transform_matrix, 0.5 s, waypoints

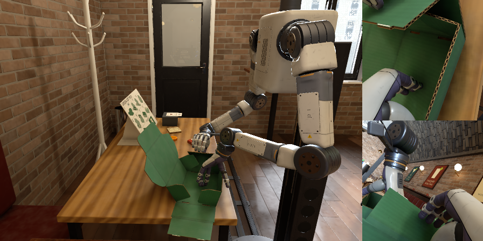R 339 -86 893, 20 78 -59, 14 57 81, 51, tips 15 14 125, 21 80 126, 4 80 125, -13 80 122, -28 82 109. L 293 81 833, -8 38 -92, -76 57 31, 96, tips 15 13 123, 20 -101 126, 4 -106 126, -12 -106 122, -29 -104 102. Base. Camera 416 941 1413, 2 -94 -33, -100 -2 0
right matrix: -0.969 0.137 0.205 0.339 0.246 0.572 0.783 -0.086 -0.010 0.809 -0.588 0.893; gripper: 0.051; thumb: 0.015 0.014 0.125; index: 0.021 0.080 0.126; middle: 0.004 0.080 0.125; ring: -0.013 0.080 0.122; little: -0.028 0.082 0.109
left matrix: -0.640 -0.764 -0.083 0.293 -0.728 0.568 0.383 0.081 -0.245 0.306 -0.920 0.833; gripper: 0.096; thumb: 0.015 0.013 0.123; index: 0.020 -0.101 0.126; middle: 0.004 -0.106 0.126; ring: -0.012 -0.106 0.122; little: -0.029 -0.104 0.102
base: 0.000 0.000 0.000

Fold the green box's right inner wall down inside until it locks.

right matrix: -0.969 0.137 0.205 0.339 0.246 0.572 0.783 -0.085 -0.010 0.809 -0.588 0.892; thumb: 0.016 0.015 0.125; index: 0.021 0.080 0.125; middle: 0.003 0.080 0.125; little: -0.027 0.082 0.109
left matrix: -0.642 -0.761 -0.091 0.292 -0.726 0.566 0.391 0.081 -0.246 0.318 -0.916 0.812; thumb: 0.015 0.012 0.123; index: 0.022 -0.109 0.123; middle: 0.004 -0.107 0.125; ring: -0.012 -0.107 0.122; little: -0.028 -0.105 0.102
